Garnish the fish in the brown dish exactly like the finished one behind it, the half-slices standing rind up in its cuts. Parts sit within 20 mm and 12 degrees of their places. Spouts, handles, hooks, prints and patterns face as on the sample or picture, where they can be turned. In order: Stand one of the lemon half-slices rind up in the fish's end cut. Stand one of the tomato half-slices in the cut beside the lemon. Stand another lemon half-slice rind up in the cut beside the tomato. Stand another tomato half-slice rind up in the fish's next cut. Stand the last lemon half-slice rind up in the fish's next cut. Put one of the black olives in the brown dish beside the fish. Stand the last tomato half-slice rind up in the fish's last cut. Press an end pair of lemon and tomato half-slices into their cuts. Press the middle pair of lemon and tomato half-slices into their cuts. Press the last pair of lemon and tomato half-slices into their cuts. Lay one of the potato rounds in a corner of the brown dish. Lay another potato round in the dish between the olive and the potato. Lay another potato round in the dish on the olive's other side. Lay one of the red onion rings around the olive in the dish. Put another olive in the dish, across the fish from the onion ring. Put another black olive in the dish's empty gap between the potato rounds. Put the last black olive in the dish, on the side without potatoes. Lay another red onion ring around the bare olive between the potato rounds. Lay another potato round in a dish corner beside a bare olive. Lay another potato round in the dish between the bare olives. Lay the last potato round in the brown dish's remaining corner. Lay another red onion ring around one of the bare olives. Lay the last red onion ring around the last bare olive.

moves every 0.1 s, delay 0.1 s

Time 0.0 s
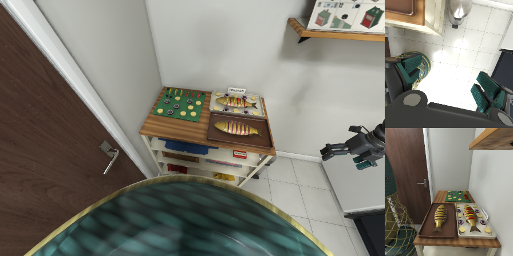C552 R658633314500600499595500470112e605471285 E518552

hold
R500497500
R500490500e500491500
R499481500e500482500
R499476500e499477500
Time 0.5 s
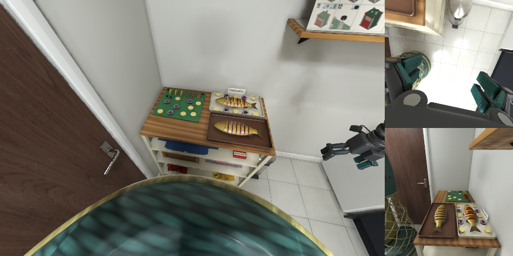C552 R658632314499600499595500470112e604470285 E518552

R499476500e498478499
R500478500e499479499
R500484500e503482502
Re504490503
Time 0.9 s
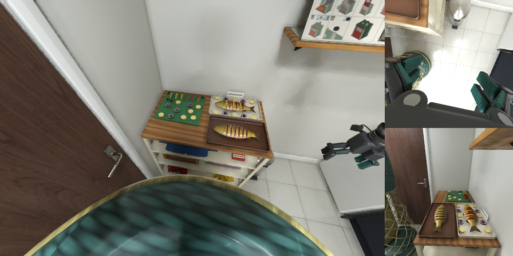C552 R659632314500600499595500470112e604470285 E518552

hold
hold
hold
hold
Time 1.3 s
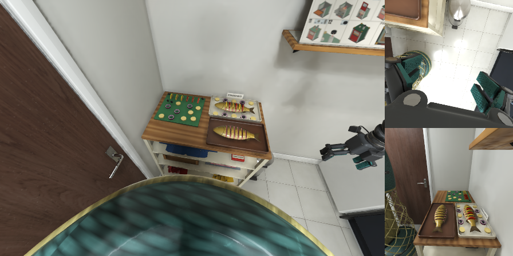C552 R658633314499600499595500470112e605471285 E518552

hold
B501500506
B503500515
R499499501 B505500527
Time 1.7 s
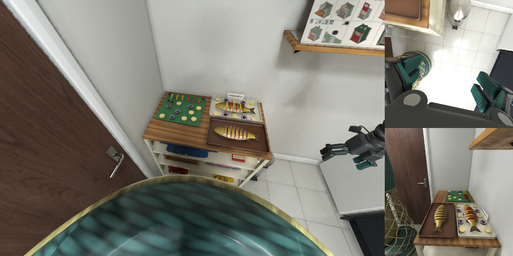C551 R658633314499600499595500470112e605471286 E518552

R498499503 B506500537
B508500547
B510501556
R499500501 B511501564
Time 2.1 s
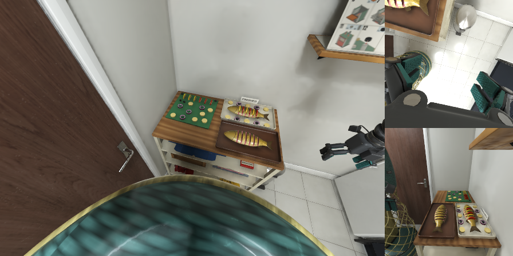C552 R658632314499600499595500470112e604471286 E518552

B512501569
B513501574
B514501578
R498499501 B514501579
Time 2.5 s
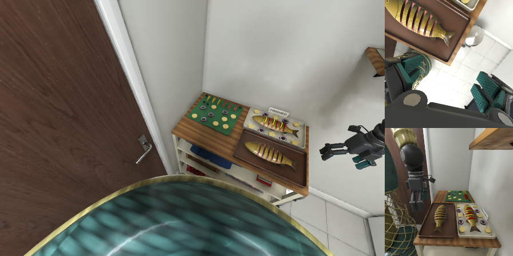C552 R658633314499600499595500470112e604471286 E518552

B514501579
R499499500 B514501578
B513501575
B512501570
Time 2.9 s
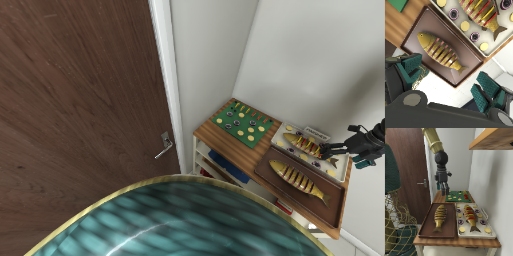C552 R658633314499600499595500470112e604471286 E518552

B511501563
B510501556
R500499498 B509501547
B507500538
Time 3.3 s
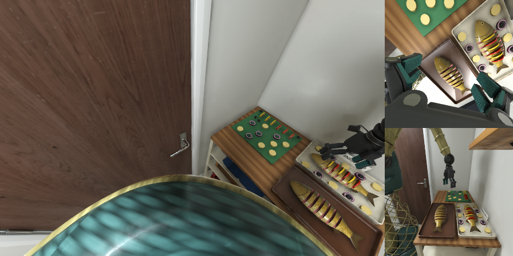C552 R658632314500600499595500470112e604471286 E518552

B505500527
R500500498 B503500516
R501500497
hold
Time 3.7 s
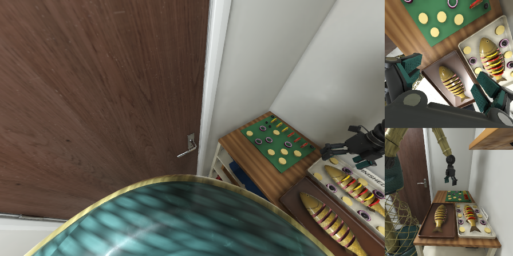C552 R658633314500600499595500470112e605471285 E518552

R500499499
hold
hold
hold
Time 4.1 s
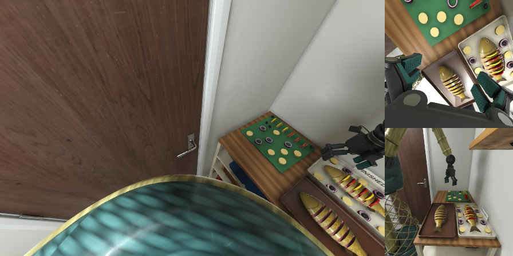C552 R658632314499600499595500470112e605471285 E518552

hold
hold
E489500
E465499
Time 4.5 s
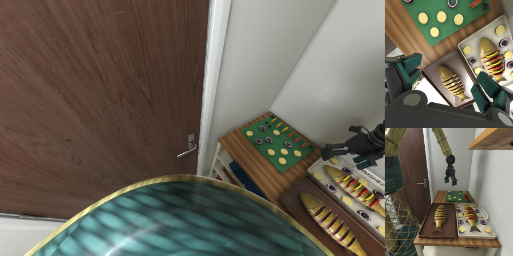C552 R658632315499600499596500471112e604471286 E518552

E432499
E399498
E375498
E362497
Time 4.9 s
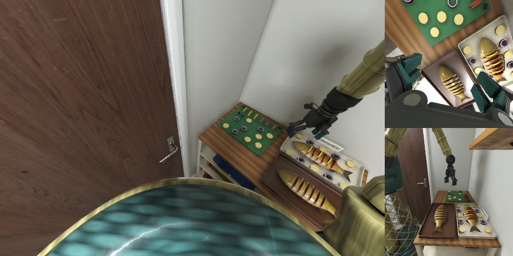C551 R619633365500600499600500507112e579471319 E497551

E363497
E377498
E405498
E441499
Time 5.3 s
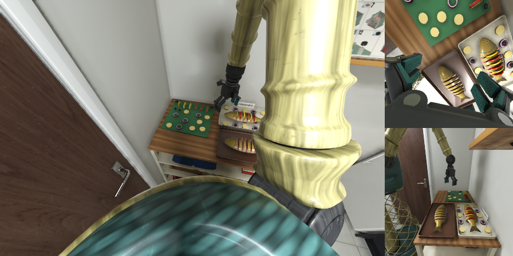C551 R534633405500600499582500557112e524471345 E466551

hold
hold
hold
hold
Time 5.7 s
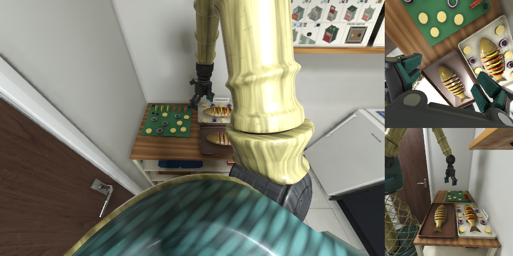C550 R517633407500600499576500565112e512471347 E460551

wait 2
R499493500500500500460
R496487503500499500460
R485486512500497500460
R472490522500494500476
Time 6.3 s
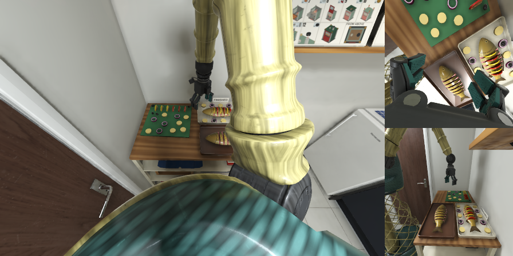C550 R515629409500600499575500566078e511470345 E460550

R463494531500491500500
R460496534500490500500
R460497535501490500500e480515511
R460498534501489500500e480517512
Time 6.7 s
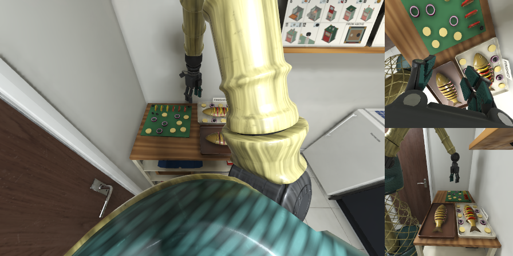C551 R500627422501600499566500575068e503475348 E460551

R459498533501489500500e484518514
R458500534500489501500e486519516
R460502535500489501500
R461505535501489501500
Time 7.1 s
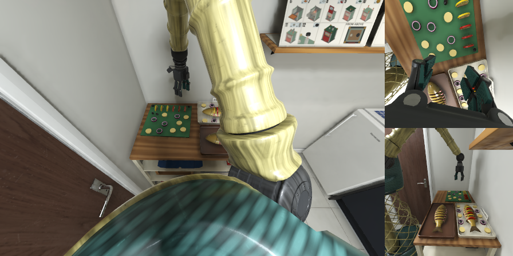C550 R482627437501600499552500585068e496484355 E460551

R461510534501490501500
R462516532501490501500
R464524530501489501500
R468530528501489500500
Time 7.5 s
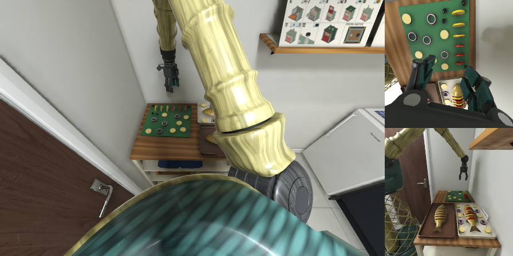C550 R465632451501600499538500592068e490498365 E460551

R473538524501489500500e486542523
R477543520501489501500e488543522
R482548515501489501500
R487549511501490501500
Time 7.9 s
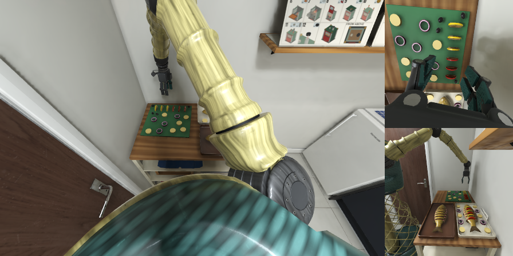C551 R454649461501600499522501598068e484517375 E460551

R491550507501490501500
R495548505501491501500
R498539502501493501500
R500529500501495500500
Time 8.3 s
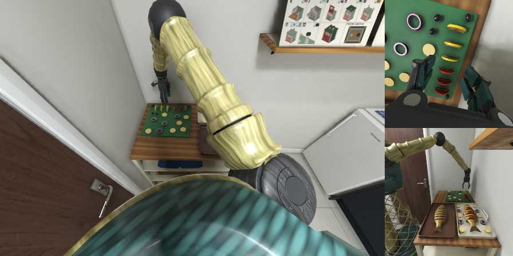C551 R450670464500600499508501600068e484532382 E460551

R500517499501497500500
R500509499
R500504499
R501503499
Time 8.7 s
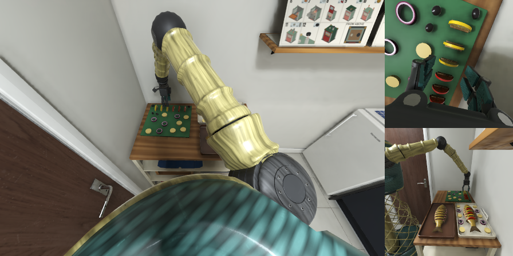C550 R450676464500600500504500600068e483536383 E460551

hold
hold
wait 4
R499499499
hold
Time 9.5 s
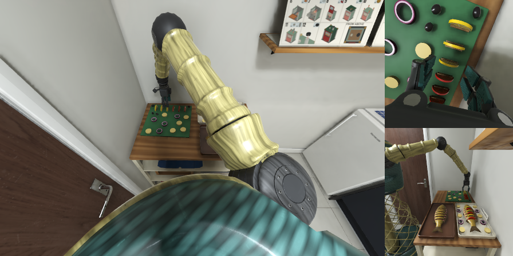C551 R450677464500600500504500600068e483536383 E460551

hold
hold
R497502500
R494506500
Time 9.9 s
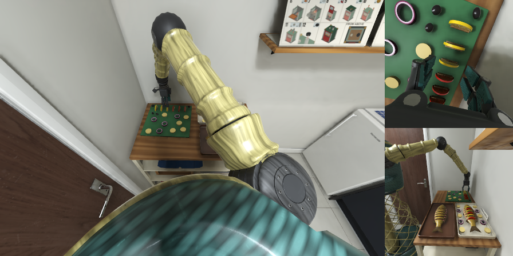C550 R449677464500600500504500600068e483537383 E460551

R491510500
R490512500500499500500
R493515500
R497516499
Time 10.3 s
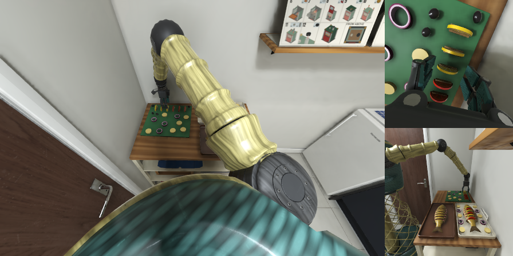C550 R446683464501600500504500600068e481542384 E460551

R499516500
R500515499
R500511499
R500506500
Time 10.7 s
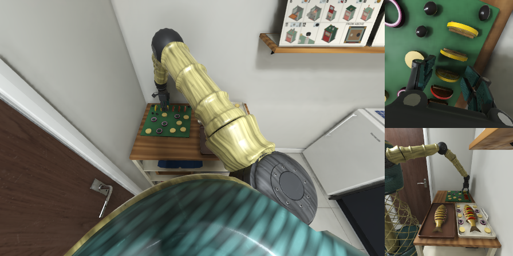C551 R446689464500600500504500600068e480547384 E460551

R500503500
hold
hold
hold
R500499499500500500487
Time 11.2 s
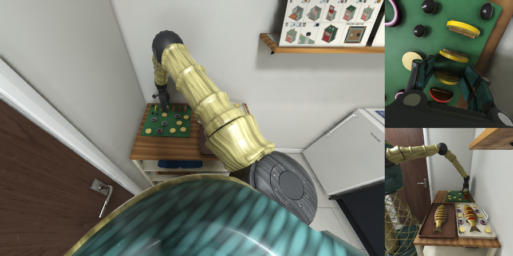C550 R446690464500600500504500600068e480548385 E460551

hold
hold
hold
hold
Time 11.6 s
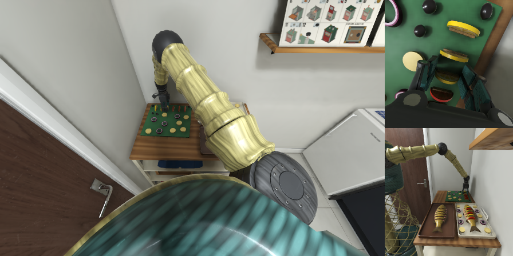C550 R446690464500600500504500600056e480548385 E460551

hold
R500499500
R500497500
R500495500
R500493499e498495498
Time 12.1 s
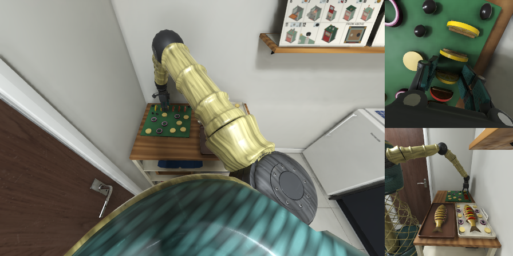C551 R446689464500600500504500600055e480547385 E460551

R500489499e498492497
R500484498500502500500e500486496
R508476493500510500500e501474493
R517470486500520500500e500463488
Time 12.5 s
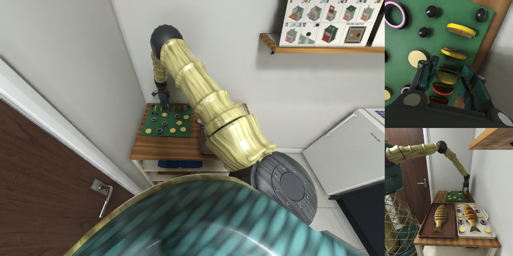C551 R447682463500600500510500600055e480541382 E460550

R528472478500528500500e501459486
R535479472499532500500e502461485
R539486470499534500500e502465485
R540491470499534500500e501470486
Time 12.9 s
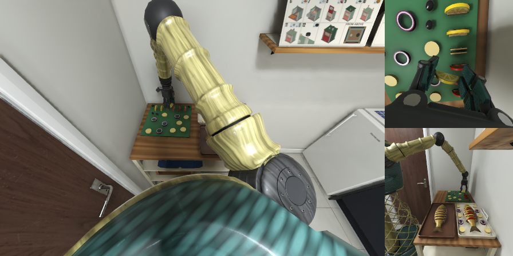C550 R461673453500600500553500585055e481523377 E460551

R541494469499534500500
R541496468499534500500
R541497468499535499500
R541498469499534499500
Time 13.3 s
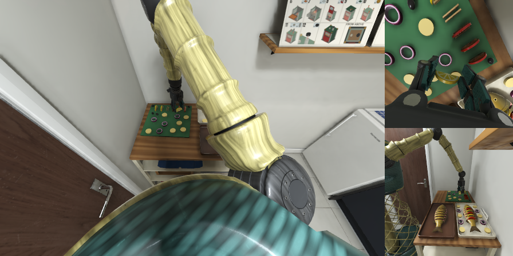C550 R479671439499600500588500547055e483513372 E460551

R540500469499534500500
R541501468499534500500e507487495
R541500469500534499500
R541500468500534499500
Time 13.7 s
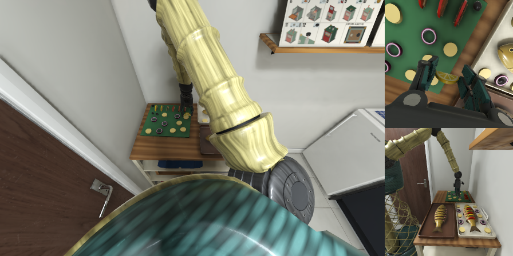C551 R497671426500600500600500498055e487506370 E460551

R541499468499534500500
R541500468499534500500
R541500470499534500500
R540501469499533500500e523492504
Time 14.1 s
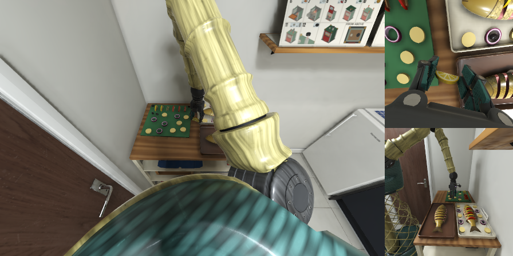C550 R515671412500600500586500448055e497501371 E460551

R540501468500533500500e527492505
R541501468500534500500e533492506
R541501468499534500500e541492507
R541502469499534500500e548493508
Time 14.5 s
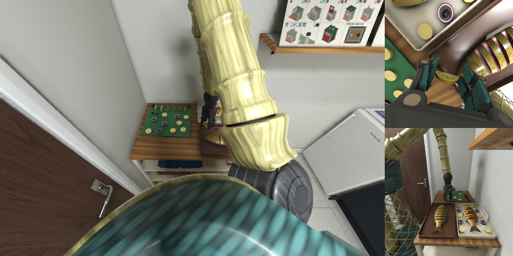C550 R533671399499600500550501413055e513497374 E460551

R540503470499533499500e559494508
R538504472500531499500e571496506
R530506477500524500500e575500504
R521507482499516500500e571505501
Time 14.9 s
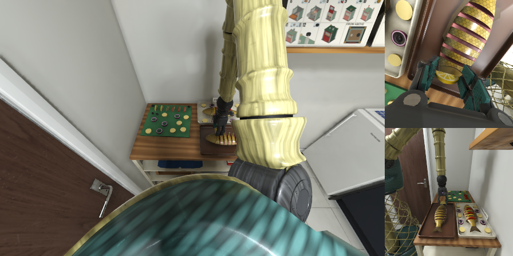C550 R548673388500600500507500400055e545495377 E460551

R510508490499508500500e549508501
R502507497e525508502
R499505500e510506503
Re504503502
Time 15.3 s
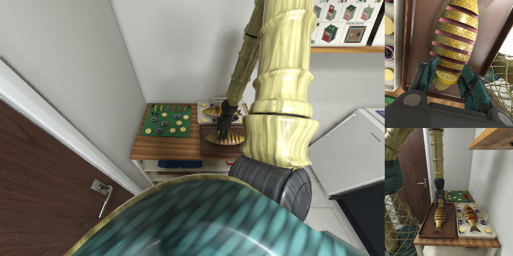C551 R551676385500600500500500400055e560498377 E460551

Re501501501
R500500499e500501500
Re500501500
Re500500500
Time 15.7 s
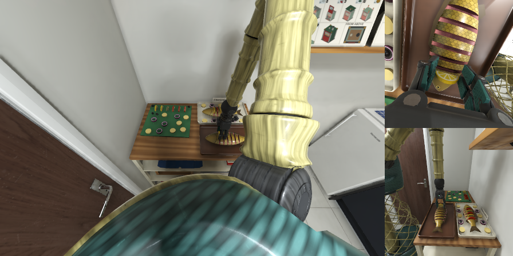C550 R551676385500600500500500400055e560499377 E460551

R499499500e500500500
Re500500500
Re500500500
Re500500500
Re500500500
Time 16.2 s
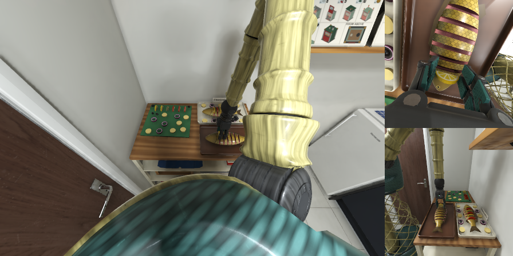C550 R551676385500600500500500400055e560499377 E460551

R500500500
R502503501
R504506502
R504509501501499500500
R502511501
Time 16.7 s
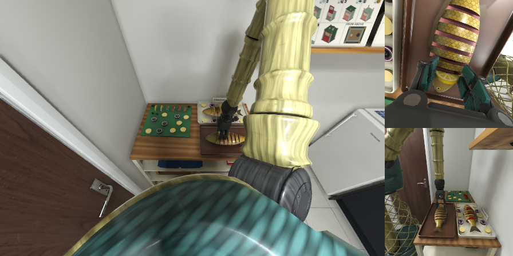C550 R552678386500600500500500400055e567502378 E460551

R501510500
R500508499
hold
hold
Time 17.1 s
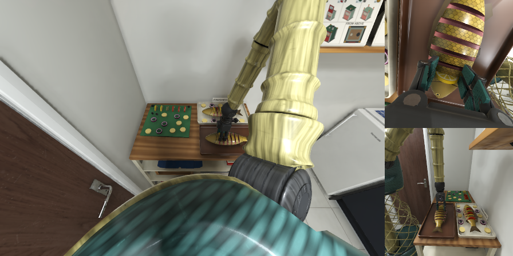C551 R552682386500600500501500400055e574506378 E460550

hold
hold
R499500500499500500513
hold
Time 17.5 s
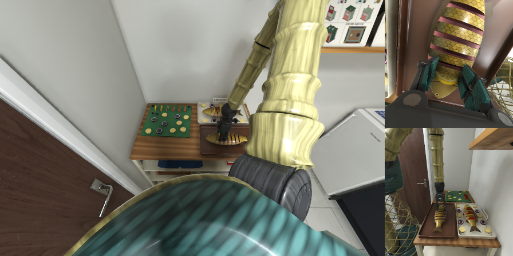C550 R552682386499600500501500400055e573506379 E460551

hold
hold
hold
hold
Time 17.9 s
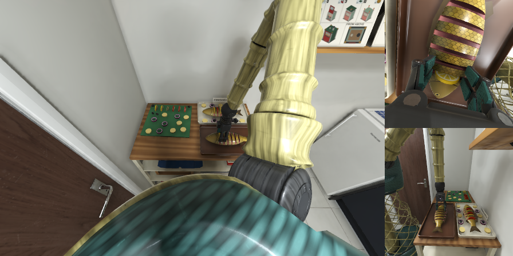C550 R552682386500600500501500400068e571506380 E460551

hold
R499493500
R499486501501499500500
R495486504500495500500e463484497
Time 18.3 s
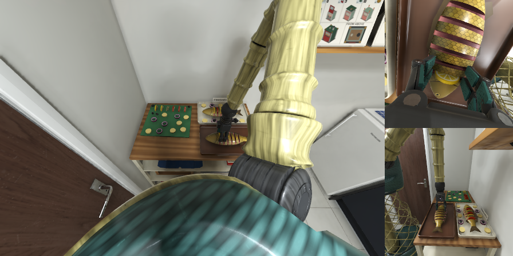C551 R552681386500600500501500400068e570504379 E460551

R492489507500491499500e435487502
R489492511500489499500e418491503
R487493511500488500500e425495500
R484492515500482500500e432499497
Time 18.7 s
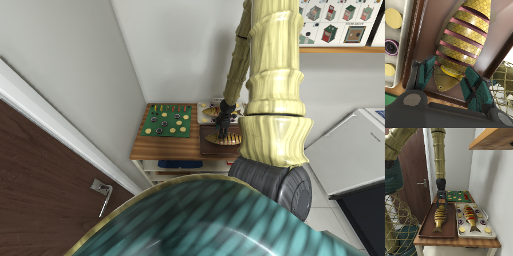C551 R549676390500600500514500401068e539498379 E460550

R478492523501473500500
R473493527500467500500
R471495529500466500500
R471496530500466500500
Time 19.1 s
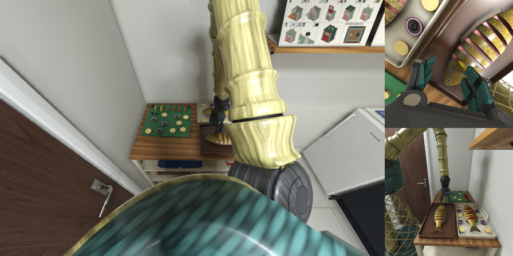C550 R539673400500600500553500415068e514499376 E460551

R472497530500466500500
R472497530501466500500
R471498529501466500500
R471499529501466500500e482508499
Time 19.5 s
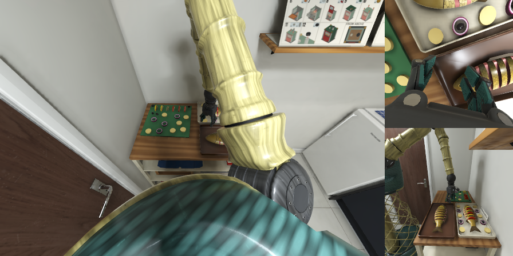C550 R526672413500600500588500452068e504502375 E460551

R471499530500467500500e484509500
R471499530500467500500e490508502
R472499529501466500500e494508503
R472499529501466500500
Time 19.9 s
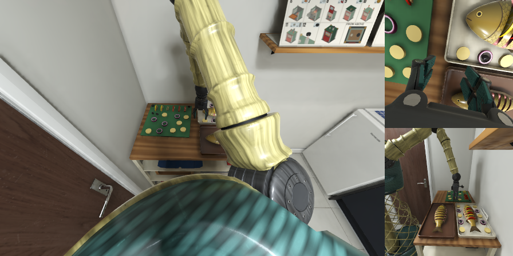C550 R514672426500600499600500501068e497507375 E460551

R471500529501466500500
R471500529501467500500
R471501529500467500500
R472502529500466501500
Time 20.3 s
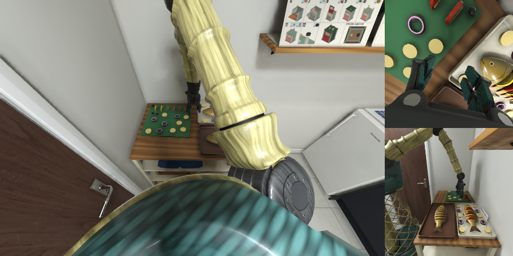C550 R502672438501600500586499550068e496511378 E460551

R472502529501466501500e503515510
R472503529501467500500
R471505529501467500500
R472506528501467500500
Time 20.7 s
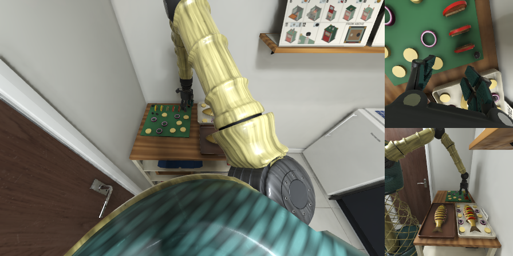C551 R491674449500600500556500583068e496517381 E460550

R475509526500468500500
R480511521500474501500
R485513515501482501500
R492511508501491500500
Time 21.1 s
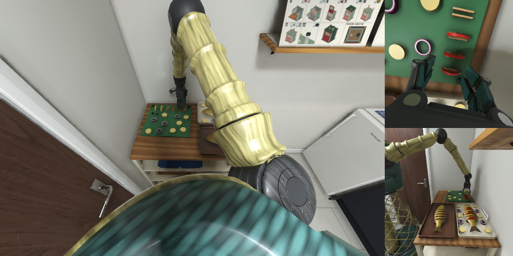C551 R480677461500600499513501599068e498527386 E460551

R496508502501497500500
R498505499
R500502499
hold
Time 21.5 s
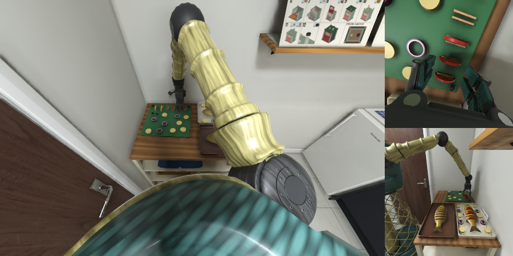C550 R478682463500600500504500600068e498532388 E460551

hold
hold
R500504499
R501510500
